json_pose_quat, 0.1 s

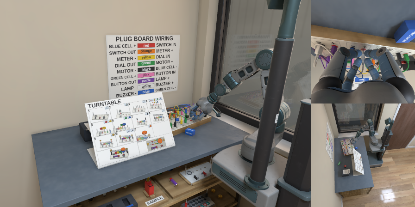R 533 -26 74, 58 23 -78, 25 86 44, 16, tips 0 -18 158, 18 0 157, 0 17 156, -18 0 157. Base. Camera -468 866 610, 81 -49 -33, -51 -86 2
{"arm": {"position": [0.533, -0.026, 0.074], "rotation": [0.276, 0.188, 0.925, 0.182], "gripper": 0.016, "thumb": [0.000, -0.018, 0.158], "index": [0.018, 0.000, 0.157], "middle": [0.000, 0.017, 0.156], "ring": [-0.018, 0.000, 0.157]}, "base": [0.000, 0.000, 0.000]}

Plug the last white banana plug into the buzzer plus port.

{"arm": {"position": [0.533, -0.026, 0.070], "gripper": 0.002, "middle": [0.000, 0.001, 0.148], "ring": [-0.003, 0.000, 0.149]}}
